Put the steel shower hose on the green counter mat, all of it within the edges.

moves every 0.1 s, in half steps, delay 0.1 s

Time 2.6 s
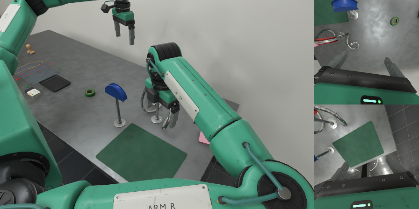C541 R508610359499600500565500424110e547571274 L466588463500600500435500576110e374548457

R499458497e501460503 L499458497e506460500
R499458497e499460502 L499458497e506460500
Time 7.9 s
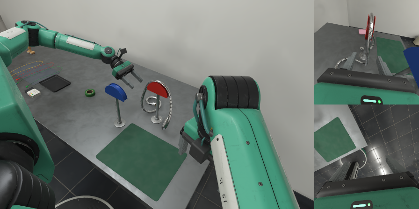C541 R532599303499600500565500424110e530569212 L482638441574546450444500417060e352587464

L535522474500498500493e538530501
L538526469
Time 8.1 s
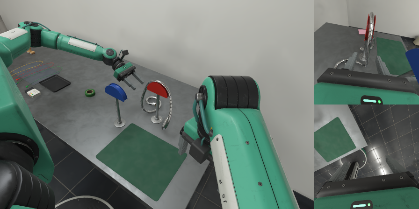C541 R532599303499600500565500424110e530569212 L485639440574546450444500417055e355588464

L537522473
L529518478
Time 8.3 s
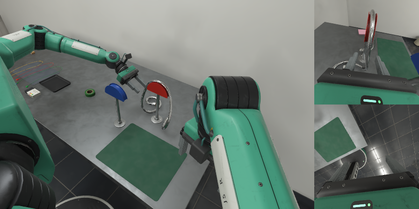C541 R532599303499600500565500424110e530569213 L490643436574546450444500417051e359592464

L520512484
L510506491
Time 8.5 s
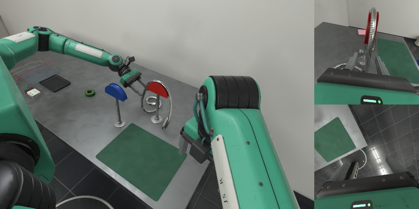C541 R532599303499600500565500424110e530569213 L493645434574546450444500417051e363593464

hold
hold
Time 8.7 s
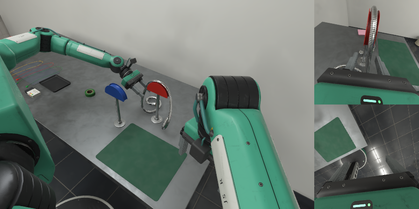C541 R532599303499600500565500424110e530569213 L495646433574546450444500417051e365594464

L496498499498500499460
L498498499498500499460
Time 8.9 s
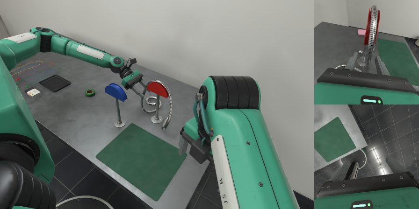C541 R532599303499600500565500424110e530569213 L495646433574546450444500417051e365594464

L498498499500500500460
L498498499503500499477
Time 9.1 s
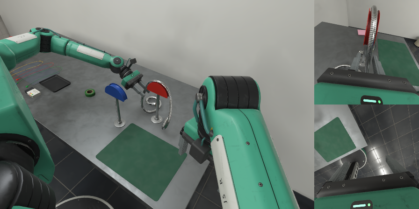C541 R532599303499600500565500424110e530569213 L495646433574545450444499417023e365594464

hold
L498498499500500500500
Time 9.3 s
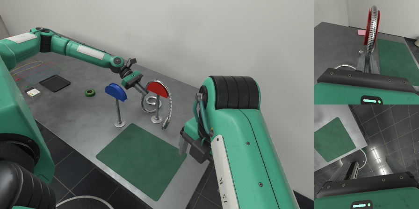C541 R532599303499600500565500424110e530569213 L495646433574545450444500417011e365594464

hold
hold
L494490500503500503500
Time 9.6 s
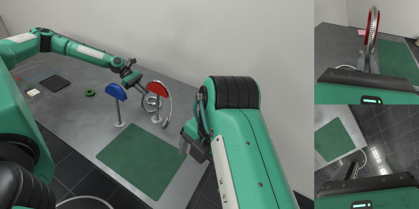C541 R532599303499600500565500424110e530569213 L495646433574545450444500417011e365594464

L490482503506500508500
L487468508509500516500
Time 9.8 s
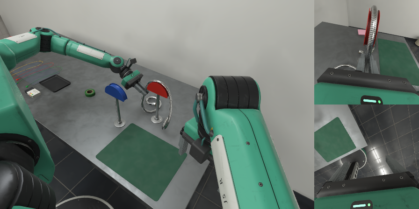C541 R532599303499600500565500424110e530569213 L494645433574546451444500417011e365593464

L482460509514502522500
L479446512519502526500
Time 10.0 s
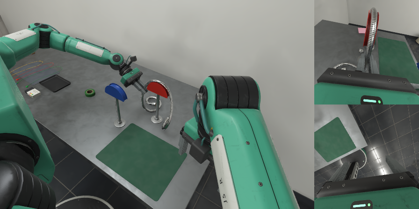C541 R532599303499600500565500424110e530569213 L493642434571552452444500417011e365587465

L478434509521500531500e523390502
L487420500524500536500e538374494
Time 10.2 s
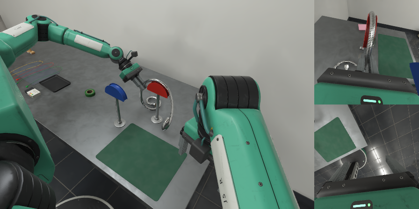C541 R532599303499600500565500424110e530569213 L491637435566561455444500417011e366578466

L495410490527500539500
L505402479527500539500
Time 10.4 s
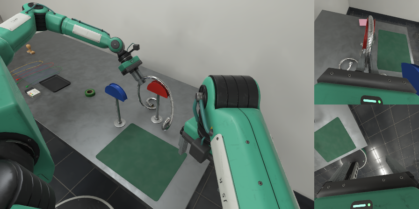C541 R532599303499600500565500424110e530569212 L490629435558572461444500417011e369565466

L509396474525500538500
L509396467524504536500e573396460
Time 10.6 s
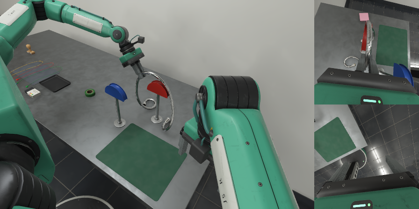C541 R532599303499600500565500424110e530569213 L490619434547582469444500417011e375552463

L506396464523506531500
L503394461522508529500
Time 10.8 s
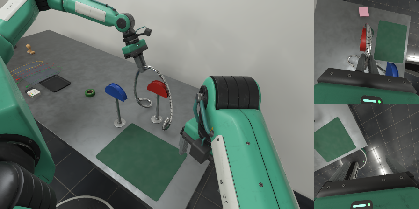C541 R532599303499600500565500424110e530569213 L491609430535590476443500417011e382541459

L500398458519510526500
L500398458517510523500e554428447
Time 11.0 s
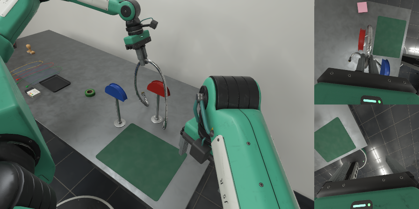C541 R532599303499600500565500424110e530569213 L492598426525595483441500419011e388532454

L499398455517512523500e552430442
L499402449518512521500e553438438
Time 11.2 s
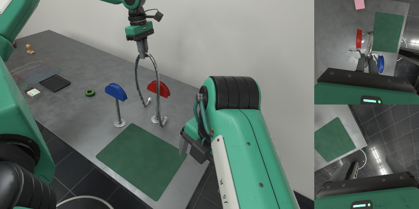C541 R532599303499600500565500424110e530569213 L492587422516598488438500421011e393524449

L499416442515512518500e550450441
L501442430510510514500e546460448
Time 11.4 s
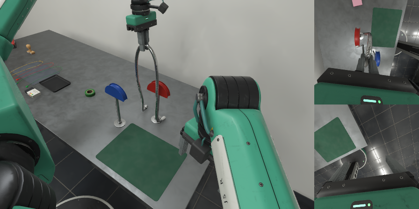C541 R532599303499600500565500424110e530569213 L492577416507600494435500424011e398517442

L499472417506510508500e540472457
L499496413503510503500e535484466
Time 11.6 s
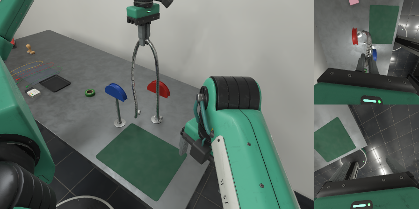C541 R532599303499600500565500424110e530569213 L493570409502600498432500427011e402512436

L499504411500510500500e534488469
L499508411498510499500e536492470
